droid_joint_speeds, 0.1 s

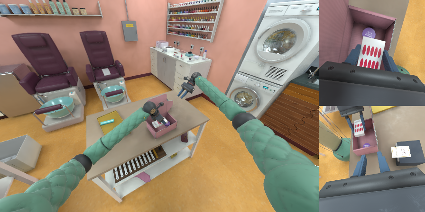R joints 62 29 -48 60 -75 105 -92, 920 -213 225, -40 65 -64, 85 52 0, 30. L joints 37 22 -48 107 -134 82 -3, 745 -47 110, 25 -42 -87, -86 -51 0, 57. Torso joints 776. Base. Head -2 39. Camera 152 -5 746, 77 -3 -63, -3 -100 0

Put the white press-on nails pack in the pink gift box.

[0.00, 0.00, 0.00, 0.00, 0.00, 0.00, -0.01, 0.73, -0.07, -0.01, 0.01, -0.07, -0.04, -0.07, -0.08, 0.49, 0.004, 0.000, 0.000, 0.00, 0.00, 0.00]
